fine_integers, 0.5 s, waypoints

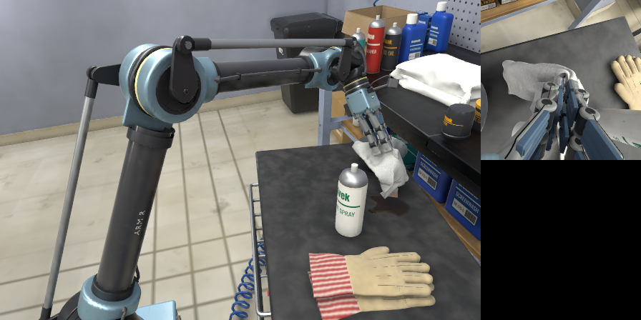R 976 257 154, 20 -56 -80, -71 -65 27, 4. Camera 511 -440 644, 11 84 -54, 98 -19 -10
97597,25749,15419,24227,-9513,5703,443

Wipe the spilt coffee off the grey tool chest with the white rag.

97936,24282,10905,24215,-9528,5702,0
